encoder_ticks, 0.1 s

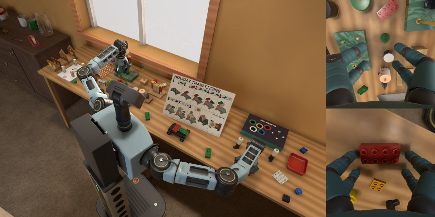R joints 91 61 -101 70 -86 81 61, 531 -445 22, 0 0 -100, -61 79 0, 80, tips 19 -48 131, 19 48 131, -19 48 131, -19 -48 131. L joints 137 85 -123 81 -91 105 5, 404 571 170, -2 4 -100, 98 18 -1, 44, tips 19 30 131, 19 -30 131, -19 -30 131, -19 30 131. Torso joints 563. Base. Camera -254 -585 1163, 47 50 -73, 75 -66 3
3089,2743,896,2846,1070,2966,2741,80,19,-48,131,19,48,131,-19,48,131,-19,-48,131,3609,3014,645,2968,1011,3239,2104,44,19,30,131,19,-30,131,-19,-30,131,-19,30,131,563,0,0,2048

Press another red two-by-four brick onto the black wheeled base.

3089,2742,896,2845,1070,2966,2741,80,19,-47,131,19,49,131,-19,48,131,-19,-48,131,3542,3033,619,2908,987,3157,2253,44,19,30,131,19,-30,131,-19,-30,131,-19,30,131,563,0,0,2048
